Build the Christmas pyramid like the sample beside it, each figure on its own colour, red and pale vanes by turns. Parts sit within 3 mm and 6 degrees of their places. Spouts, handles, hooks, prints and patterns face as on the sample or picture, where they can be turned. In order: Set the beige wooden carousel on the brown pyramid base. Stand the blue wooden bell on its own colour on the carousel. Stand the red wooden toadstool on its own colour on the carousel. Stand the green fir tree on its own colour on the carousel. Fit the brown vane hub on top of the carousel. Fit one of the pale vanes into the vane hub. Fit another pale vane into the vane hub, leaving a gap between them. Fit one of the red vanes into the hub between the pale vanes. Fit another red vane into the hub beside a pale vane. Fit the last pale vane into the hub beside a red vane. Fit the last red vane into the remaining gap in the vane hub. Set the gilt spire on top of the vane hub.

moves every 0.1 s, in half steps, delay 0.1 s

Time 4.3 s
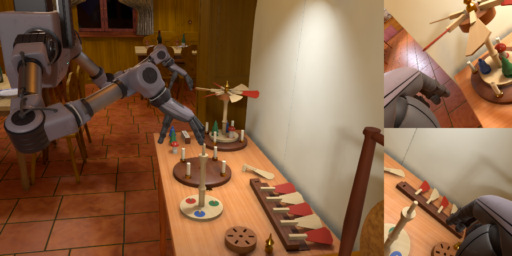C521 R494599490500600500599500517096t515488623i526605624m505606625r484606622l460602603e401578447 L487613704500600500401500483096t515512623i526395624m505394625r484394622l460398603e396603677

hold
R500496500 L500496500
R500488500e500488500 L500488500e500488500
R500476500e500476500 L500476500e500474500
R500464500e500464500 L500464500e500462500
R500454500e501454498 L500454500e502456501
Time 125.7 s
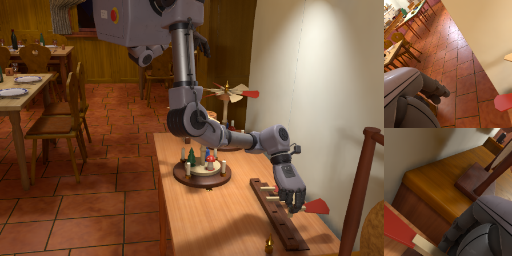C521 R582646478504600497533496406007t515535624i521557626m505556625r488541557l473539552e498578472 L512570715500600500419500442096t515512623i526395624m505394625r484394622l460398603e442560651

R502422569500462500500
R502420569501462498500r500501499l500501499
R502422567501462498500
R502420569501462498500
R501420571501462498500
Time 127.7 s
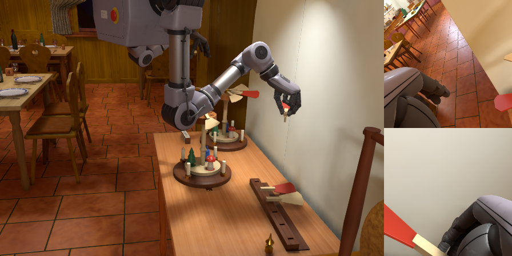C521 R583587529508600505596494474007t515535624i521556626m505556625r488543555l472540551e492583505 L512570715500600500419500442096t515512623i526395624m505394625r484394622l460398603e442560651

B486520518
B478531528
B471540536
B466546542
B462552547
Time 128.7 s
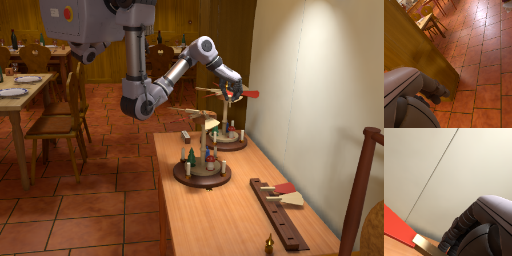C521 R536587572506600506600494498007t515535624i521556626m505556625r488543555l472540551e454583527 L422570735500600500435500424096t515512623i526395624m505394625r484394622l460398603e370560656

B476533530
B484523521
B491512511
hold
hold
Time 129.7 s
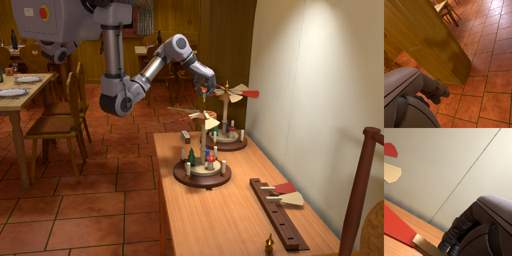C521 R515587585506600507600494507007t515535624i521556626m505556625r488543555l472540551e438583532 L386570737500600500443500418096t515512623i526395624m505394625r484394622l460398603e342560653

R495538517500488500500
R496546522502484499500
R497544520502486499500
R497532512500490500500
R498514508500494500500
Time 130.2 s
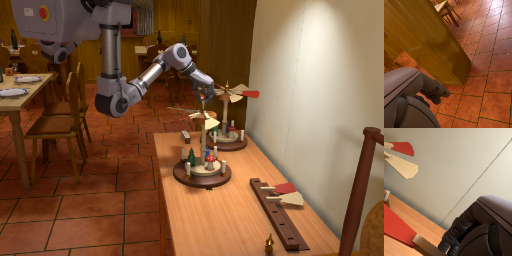C521 R514596589505600508598493518007t515535624i521556626m505556625r488543555l472540551e434583529 L386570737500600500443500418096t515512623i526395624m505394625r484394622l460398603e341560653

Rt505532485i498480491
hold
R500500500
hold
hold
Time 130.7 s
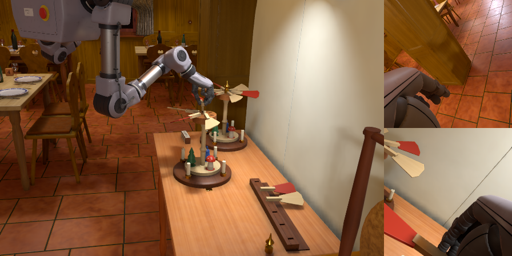C521 R514598590505600508598493520006t515535624i521556626m505556625r488543555l472540551e433583529 L386570737500600500443500418096t515512623i526395624m505394625r484394622l460398603e341560653

R502504501
R502510499502498501500
R502512499
R502510499499498502500
R501512502499500504500
R501514502500500506500
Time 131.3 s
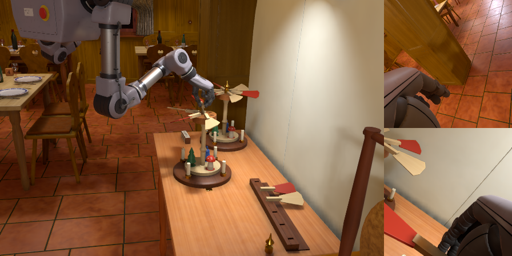C521 R514600590504600509597494521006t516535624i521556626m505556625r488543555l472540551e434583527 L386570737500600500443500418096t515512623i526395624m505394625r484394622l460398603e341560653

R500518500
R499522498503500503500
R497526497
R497528497499500502500
R496530499496500501500
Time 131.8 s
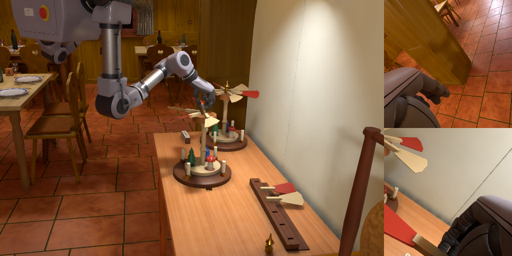C521 R515603590502599510598496521006t516534624i521556625m505556625r488543555l472540551e436583525 L386570737500600500443500418096t515512623i526395624m505394625r484394622l460398603e341560653

R496528501492500500500
R494522500
hold
hold
hold
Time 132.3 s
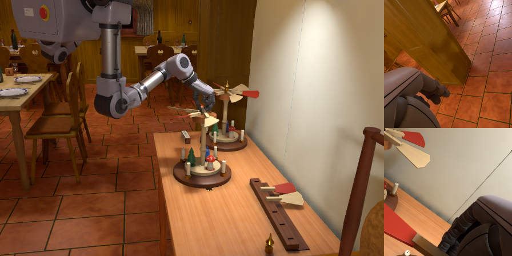C521 R515605591503600507598496521006t516534624i521556625m505555624r488543555l472540551e434583527 L386570737500600500443500418096t515512623i526395624m505394625r484394622l460398603e341560653

R499508498t503525490i499485494m500489495
R499502498500500500500t501509497i500495498m500496498
R501502498t500499500i500501500m500501500
hold
R500502500i500501500
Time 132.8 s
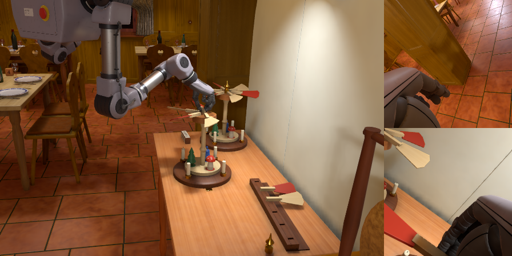C521 R515605591503600507598496521010t516532624i521558626m505557625r488543555l472540551e435583527 L386570737500600500443500418096t515512623i526395624m505394625r484394622l460398603e341560653

R498500499t500500499m500501500
R500488500t500498500i500503500m500503500
R500476500t500496500i501506500m500506500r500499503l500499502
R502470501r500497506l500499504
R500472500t499499500i500503499r500498507l500499504
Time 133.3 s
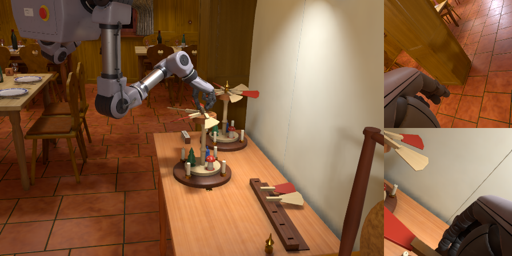C521 R515602591503600507598496521017t516529624i522562626m505561625r488542557l472540552e435583527 L386570737500600500443500418096t515512623i526395624m505394625r484394622l460398603e341560653

R500482500t499501500r500498506l500499505
Ri500499500r500500504l500499504
Rt500501500r500500503l500499504
R500500500t500501500
B501499500
B503492500
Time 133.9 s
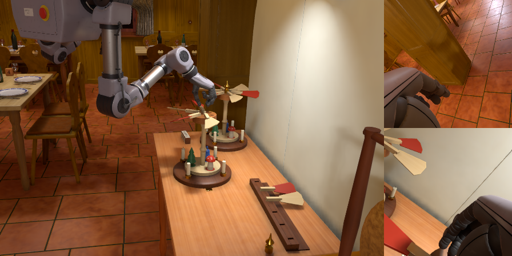C521 R515599591503600507598496521018t515530624i522563625m505563625r489540565l473538559e436583529 L386570737500600500443500418096t515512623i526395624m505394625r484394622l460398603e341560653

B509479500
B515465500
B520454500
B522447500
B523446500
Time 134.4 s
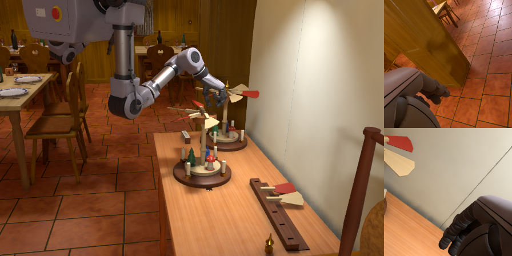C521 R528599588503600507598496521018t515530624i522563625m505563625r489540566l473538560e449583526 L399570734500600500443500418096t515512623i526395624m505394625r484394622l460398603e355560650

B522448500
B519457500
B514469500
B507484500
hold
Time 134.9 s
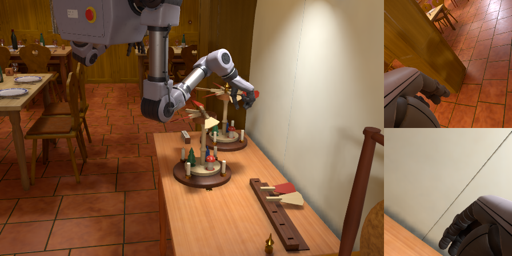C521 R554599582503600507598496521018t515530624i522563625m505563625r489540566l473538560e475583521 L426570729500600500443500418096t515512623i526395624m505394625r484394622l460398603e381560645

hold
hold
hold
hold
R503510490500492500500t500497500i500503500m500503500
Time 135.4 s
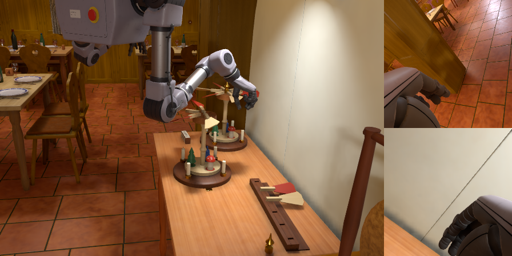C521 R555599582503600507598496521018t515530624i522563625m505563625r489540566l473538560e476583520 L426570728500600500443500418096t515512623i526395624m505394625r484394622l460398603e382560645

R508520477500484500500t500494500i501506500m500506500
R516534459500474500500t500494500i501506500
R518544449500466500500
R520552441500462500500
R521554439501460502500
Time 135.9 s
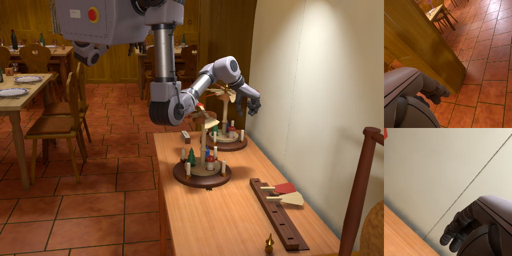C521 R557605575502600507593496538030t515524624i522569625m505569625r489540566l473538560e484581501 L426570728500600500443500418096t515512623i526395624m505394625r484394622l460398603e382560645

R521552439501460502500
R520552441501460502500
R520554441502460501500
R520554441502460501500
R521554439500460500500
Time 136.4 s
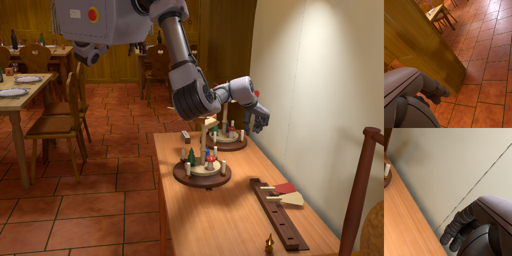C521 R562619560498600507574497568030t515524624i523570625m505569625r489540566l473538560e504561470 L426570728500600500443500418096t515512623i526395624m505394625r484394622l460398603e382560645

R520552441499460502500
R522552442499460502500
R522550442502462501500
R520552441502460501500
R520552441500460500500
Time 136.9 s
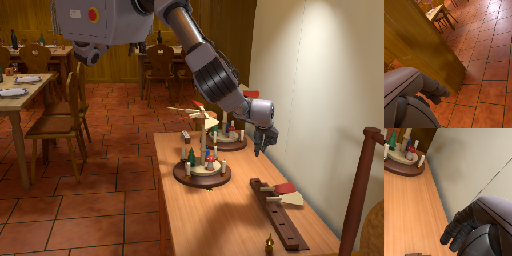C521 R568633544495600506545497589030t515524624i523570625m505569625r489540566l473538560e517546462 L426570728500600500443500418096t515512623i526395624m505394625r484394622l460398603e382560645

R522550444499460502500
R520550443499460502500
R519548447499460502500
R517552447500460500500
R516558450500464500500
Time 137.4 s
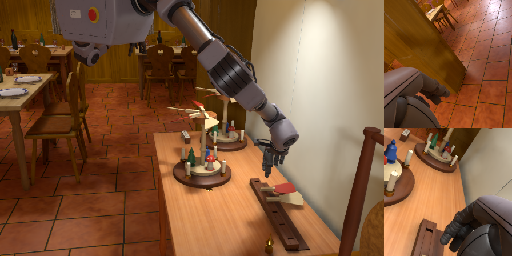C521 R573646529492600503511497599030t515524624i523570625m505569625r489540566l473538560e526546469 L426570728500600500443500418096t515512623i526395624m505394625r484394622l460398603e382560645

R514562456500468500500
R505554474499480502500
R501542488499490502500
R499524496
R501508498
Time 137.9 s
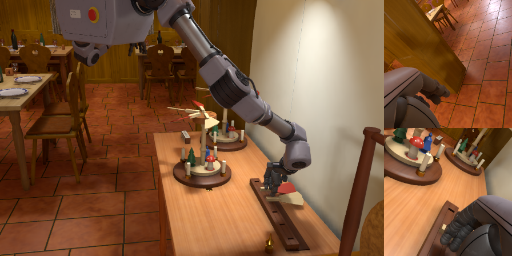C521 R575660521491600503489496599030t515524624i523570625m505569625r489540566l473538560e528558485 L426570728500600500443500418096t515512623i526395624m505394625r484394622l460398603e382560645

hold
hold
R498510499499500498500t500501500i500498500m500499500
R498520499t500505500i500495500m500496500
R498524501i500495500
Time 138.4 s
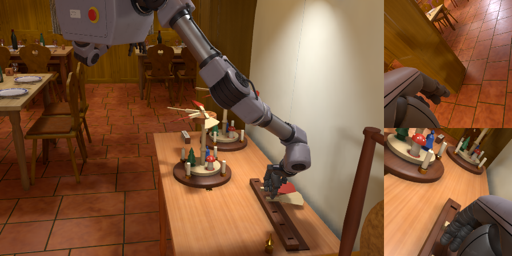C521 R575662520491600502488497599030t515524624i522569625m505569625r489540566l473538560e528559487 L426570728500600500443500418096t515512623i526395624m505394625r484394622l460398603e382560645

R499520502t500504500i499495500m500496500
R498512499t500504500i499495500m500496500
Ri499495500m500496500
Rt500503500i499494500m500496500
Rt500504500i499494500m500496500
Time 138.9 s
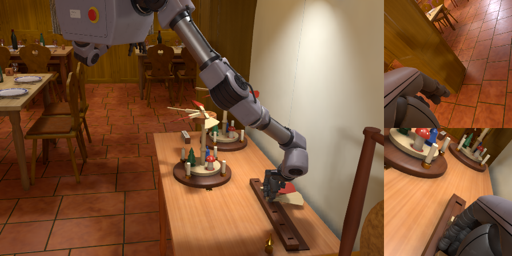C521 R575666520492600502488497599016t515531624i522561626m505563625r489540566l473538560e529561492 L426570728500600500443500418096t515512623i526395624m505394625r484394622l460398603e382560645

Rt500504500i499494499m500496500
Rt500499500i500499499m500495500
Rm500495500
Rt500503500i500498500m500501500
Rt501517495i499492497m500496497r500500499l500500499
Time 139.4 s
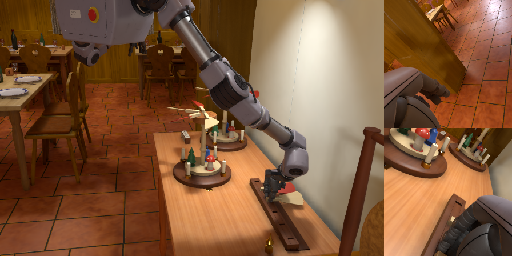C521 R575666520492600502489497599011t515531625i521557625m505557625r489540566l473538560e529561492 L426570728500600500443500418096t515512623i526395624m505394625r484394622l460398603e382560645

R502488499t503529489i499485495m500490494r500500497l500500497
R501470502t504535483i498481491m500484491
R494448515500496500500t505533484r500500497
R479434531500494500500i498480491r500500497l500500498
R463428550500492500500l500500498
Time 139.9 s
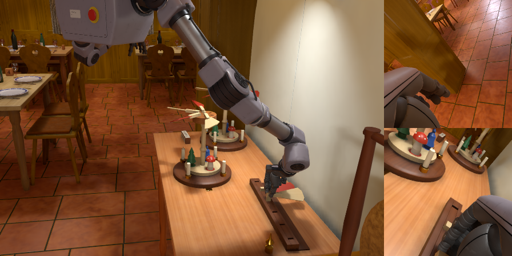C521 R575660521492600501488498599007t514535624i521557625m505557625r489540563l473538557e527558484 L426570728500600500443500418096t515512623i526395624m505394625r484394622l460398603e382560645

R452428561500490500500r500500497l500500498
R447426570502488499500l500500498
R448428568502488499500r500501497l500501498
R450428567502488501500
R450428569502488501500
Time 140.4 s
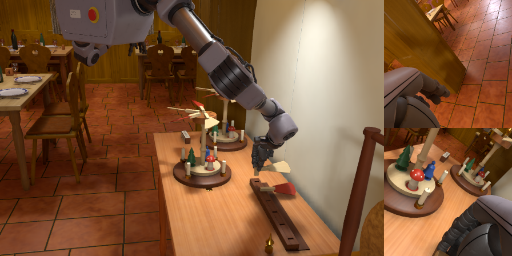C521 R563641536493600500479498598006t514535624i521557626m505557625r488541558l473538554e527546469 L426570728500600500443500418096t515512623i526395624m505394625r484394622l460398603e382560645

R450428569500488500500r500501499l500501498
R448428568500488500500
R448428567500488500500
R450428567502488499500
R450430567502488499500
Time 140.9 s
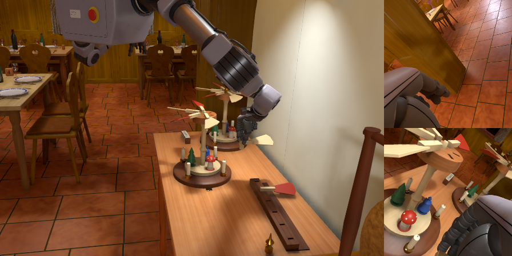C521 R550622554494600499468498595006t514535624i521557626m505557625r488542556l472540551e529541467 L426570728500600500443500418096t515512623i526395624m505394625r484394622l460398603e382560645

R450428569500488500500
R448430568500486500500
R446434566500484500500
R439440568501480498500
R435450569501474498500
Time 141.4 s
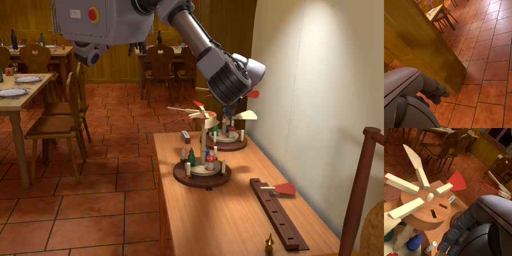C521 R537604572495600499457498590006t514535624i521557626m505557625r488542556l472540551e525554475 L426570728500600500443500418096t515512623i526395624m505394625r484394622l460398603e382560645

R429460568501470498500
R436474559501470498500
R456500540498478499500
R478520519498488499500
R495520503
